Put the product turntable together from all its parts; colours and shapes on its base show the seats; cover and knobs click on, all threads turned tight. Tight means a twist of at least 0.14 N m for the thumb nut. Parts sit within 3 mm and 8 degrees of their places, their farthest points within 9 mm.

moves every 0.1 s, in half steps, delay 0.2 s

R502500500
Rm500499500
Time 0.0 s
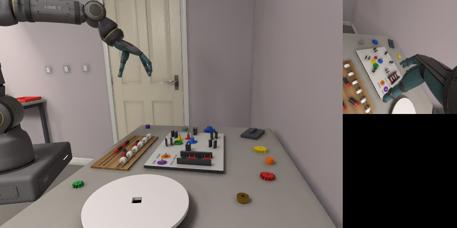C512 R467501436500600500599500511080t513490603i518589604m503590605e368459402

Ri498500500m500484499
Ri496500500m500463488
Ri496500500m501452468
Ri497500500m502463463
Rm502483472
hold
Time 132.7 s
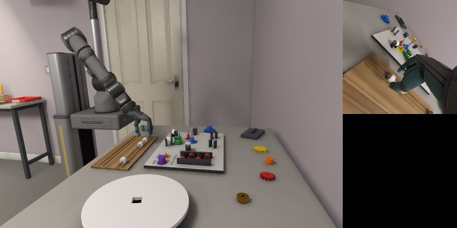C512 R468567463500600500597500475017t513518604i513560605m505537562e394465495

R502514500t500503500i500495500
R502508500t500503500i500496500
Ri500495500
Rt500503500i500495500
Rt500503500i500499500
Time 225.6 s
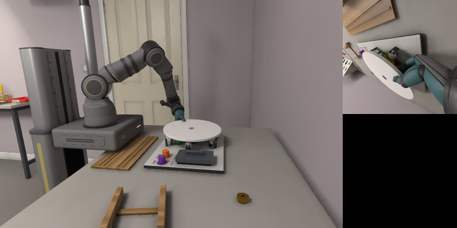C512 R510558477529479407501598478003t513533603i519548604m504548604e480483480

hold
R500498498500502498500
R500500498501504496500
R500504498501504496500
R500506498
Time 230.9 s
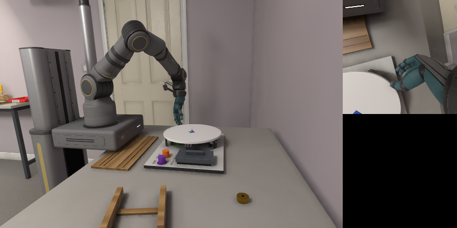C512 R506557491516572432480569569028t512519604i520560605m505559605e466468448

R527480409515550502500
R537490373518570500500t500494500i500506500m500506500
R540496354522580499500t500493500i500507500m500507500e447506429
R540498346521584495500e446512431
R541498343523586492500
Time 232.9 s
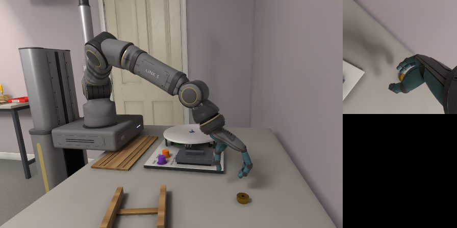C512 R535565369496600504584506447041t512512604i520567605m505566605e453486417

R509502485495510497500
hold
hold
hold
R500500502
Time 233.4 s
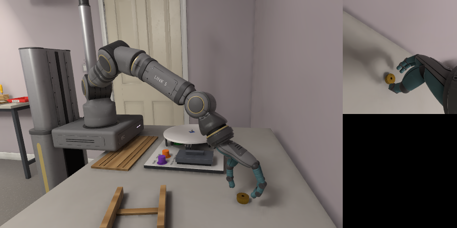C512 R537567361500600501575500433041t512512604i520567605m505566605e457488418

hold
R501500504
R501502504
hold
R500500502
hold
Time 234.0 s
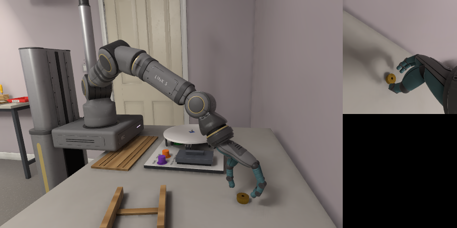C512 R537567362500600500575500434041t512512604i520567605m505566605e457488418

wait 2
R500510500t500502500m500499500
R502520500498500500500t501507499i500498500m500497499
R502526500t500503500m500498500
R502522500t500502500i500499500
R500518498t500507500i500496500m500496500
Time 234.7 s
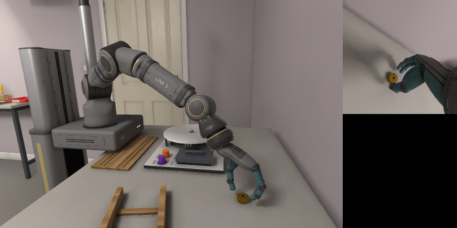C512 R538570362500600500575500434036t513517604i520565605m505564605e458490419

R500512500t500504500i500496500m500496500
R500506500m500495500
Rt500503500i500496500m500496500
Ri500496500m500496500
Rt500503500m500495500
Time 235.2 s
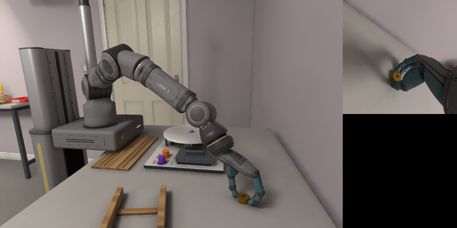C512 R538573362500600499575500434027t513520604i520561605m505559605e459491418

R500500500t500498500i500496500m500498500
Ri500496500m500501500
hold
Rt500502500i500501500m500499500
Rt501508499i500499500m500496499
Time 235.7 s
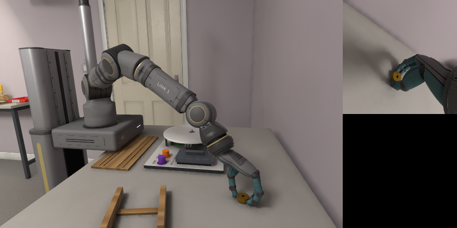C512 R538573362500600499575500434025t513519604i520556605m505558605e459491418

R500498500t501510498i500498499m500495498
R499486502500498500500i500496499
R498470507500492500500t500509498i499495499m500495499
R494438524500472500500t500510498i499494499m500494499
R490414542502450501500t500511497m500494498
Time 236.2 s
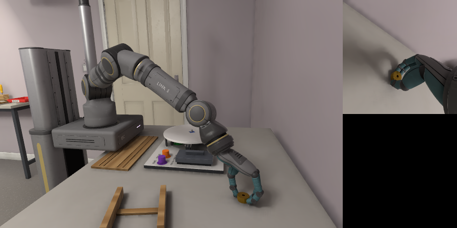C512 R537571362500600499576500435022t513522604i520556605m505557605e458490418

R486402561502428501500t501513496i499494498m500493497e411472466
R485412572500414500500t501515496i499493498m500493497
R482438577500406498500t502516495i499492497m500492497
R482468579502402500500t502517495
R482488579502402500500
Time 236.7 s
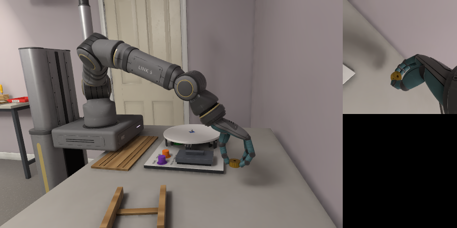C512 R534553376499600499599501484021t513522604i520555605m505556605e441485412

R483498580502404500500
R483500580502404500500
R483500580502404501500
R483500580502402501500
R481500581502402501500e540536504
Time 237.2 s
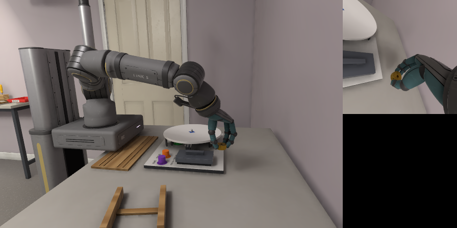C512 R530551394500600499582501557020t513522604i520555605m506556605e439494408

R481502581502404501500
R481502581500404502500
R483502580500404502500
R483500580500404502500
R483500580502404501500
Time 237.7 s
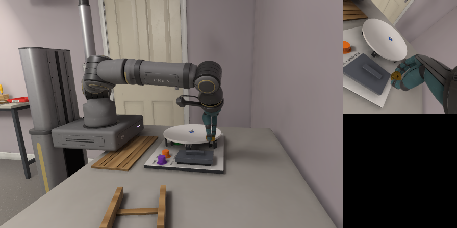C512 R526551413500600499518501598020t513522604i520555605m506556605e450499410

R481500581500404502500
R481500581500404500500
R480498579500406500500e543500531
R482500579500406502500e543488539
R482500579500406502500e542474545
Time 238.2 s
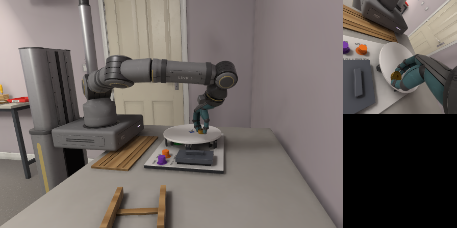C512 R522552432500600499444501583020t513522604i520555605m506556605e461499417

R482504579500406502500e537466549
R482506577500408500500
R482508570500414500500
R486510561500426500500
R490508542500450502500
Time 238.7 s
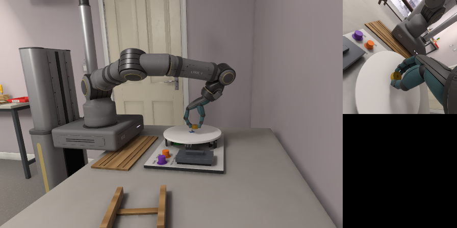C512 R518553449500600499403500523020t513522604i520555605m506556605e470494427

R495506522502474501500
R498504507
hold
hold
R500500498
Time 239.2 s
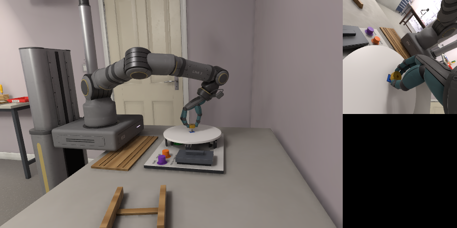C512 R517554455499600500400499499020t513522604i520555605m506556605e472493430

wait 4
R500498498
hold
hold
R500498498
R499500496500500498500
R499502496
R500506498
R500508500
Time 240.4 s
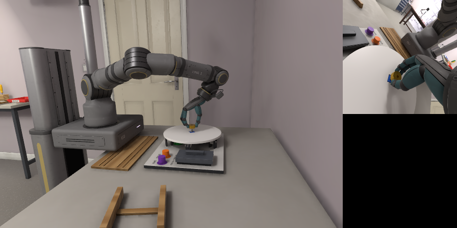C512 R517555455500600500400500500020t513522604i520555605m506556605e472493429

R500510500
R500510500
R500510498
R500510498
hold
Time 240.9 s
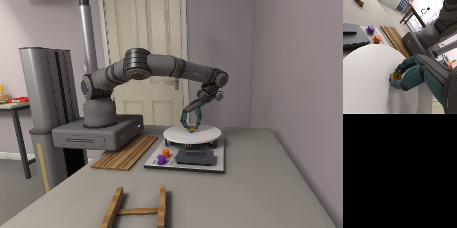C512 R517557455500600500400500500020t513522604i520555605m506556605e472494429

hold
hold
R500500498500524500500
R500498498500552500500
R500498498500586498500e475504467
R499500496500608498500
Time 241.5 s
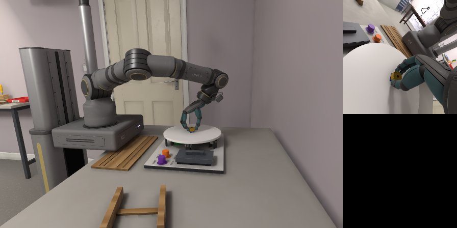C512 R517558455500600500400500508020t512522604i520555604m506556605e471494428

R499500496500622500500t504517495
R500500498502626500500
R500500498502628500500
R500498498502628500500e406466453
R500498498502628500500
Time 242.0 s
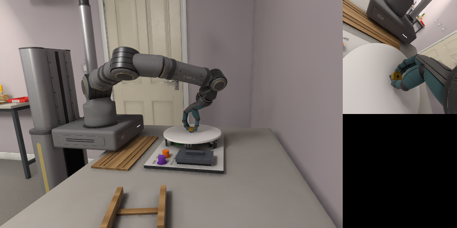C512 R516558455501600499443501582020t512523604i520555604m506556605e458491417

R500500498502626500500
R500500498501626498500
R500500498501626498500
R500500498501628498500
R500500498502626500500
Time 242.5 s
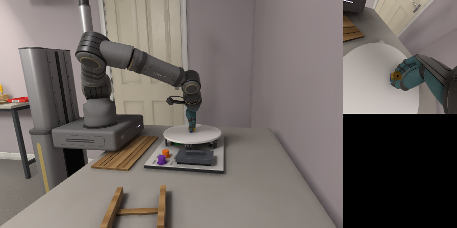C512 R517558455500600499539501592020t513523604i520556605m506556605e438477415

R498500499502616500500
R498502500500606500500
R498502499500590500500
R500500498500568498500
R500500498500550498500
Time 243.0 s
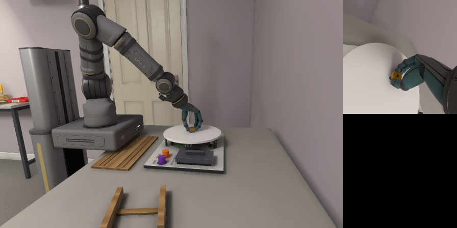C512 R516558455500600500597500523020t514523604i520556605m506556605e437454444

R500500498500542500500
R500500498498540500500e511492569
R501498498498538500500
R501498498498538500500
R501498498500546498500
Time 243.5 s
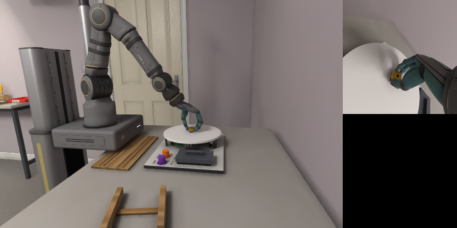C512 R516558455501600500599499483020t514523604i520556605m506556605e441450462

R501500498500558498500
R501500498500566500500
R501500498500572502500
R501500498502590500500
R501500498502610500500t500517494i499493498
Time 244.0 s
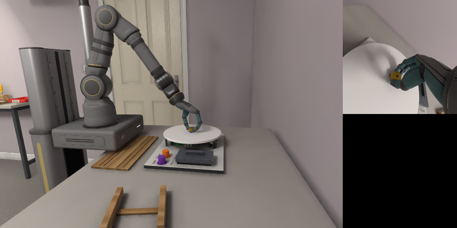C512 R516558455501600499583499444020t514522604i520556605m506555605e443451468

R501500498502624500500
R501500498500626500500
R501500498500628500500
R500500498500622498500t501513497i499496499m499495498
R500500498500606498500t501504500i500499500m500498500
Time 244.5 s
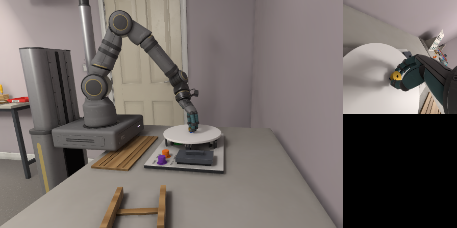C512 R517558455500600500508500400020t513522604i520555604m506555605e457458472

R499500496500580500500t501499500i500501500m500501500
R499500496500546500500t501499500i500501500
Rt501498500i500502500m500502500
Rt501498500i500503500m500503500
Rt501496500i500504500m500504500
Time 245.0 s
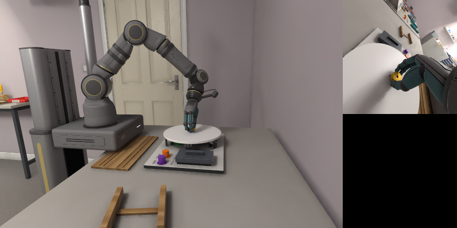C512 R516558455500600499445500416024t513520604i520556605m506557605e466464471

Ri500502500
Ri500502500m500503500
R502500500500494500500t499499500i500502500
R500498498500474500500
R500498498500446500500m500501500e471476509
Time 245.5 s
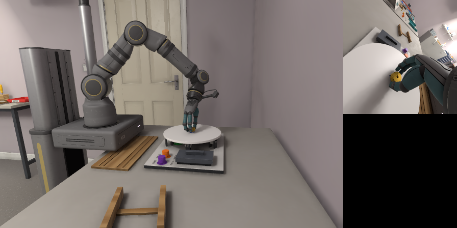C512 R516558455501600499445500417032t514516604i520560605m506561605e466464471

R500498498500412500500
R500498498500390500500i500501500
R500498498500378500500
R500498498500374500500
R500500500498374500500
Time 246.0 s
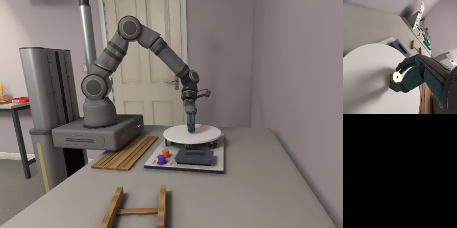C512 R517558455501600499501499400034t513515604i520562605m506562605e455456471

R500500500498380500500
R500500500500400502500
R500500500500420502500
R502498500500432500500
R502500500500438500500
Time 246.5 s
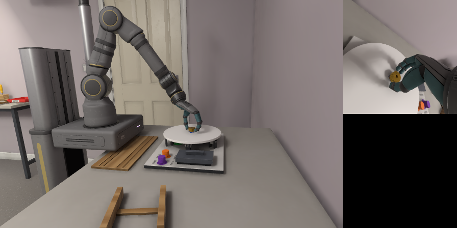C512 R517558455501600499581499441034t513515604i520562605m506562605e443451468

R500500500500446502500
R500502498500454502500
R500500498500458500500
R500500498500458500500
R502498500500458500500
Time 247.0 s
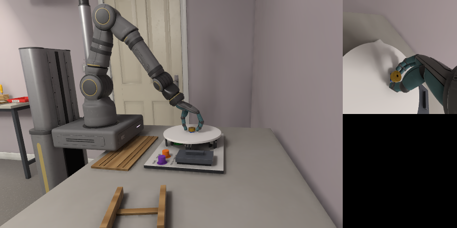C512 R516558455500600499598500482034t513515604i520562605m506562605e441450461

R504498499502452500500
R504498499502432500500
R503496497502410500500
R503494497500390498500e476592345
R503496495500380498500
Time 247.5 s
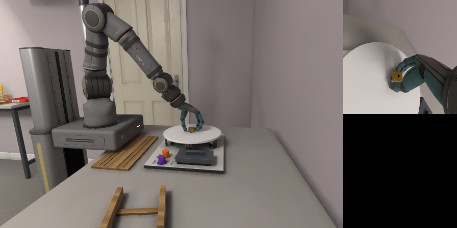C512 R516558455499600499597501525034t513515604i520562605m506562605e436457436

R501498498500376500500
R500502498500374502500
R498502500500374502500
R498502500500374502500
R498500500500374502500
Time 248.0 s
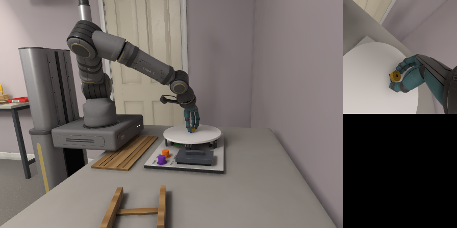C512 R517557455501600499534501594034t513515604i520562605m506562605e442482414

R499500502499374502500
R499500502499374502500
R499500502497374503500
R499500502497374503500
R499498502498376500500t500502500m500499500
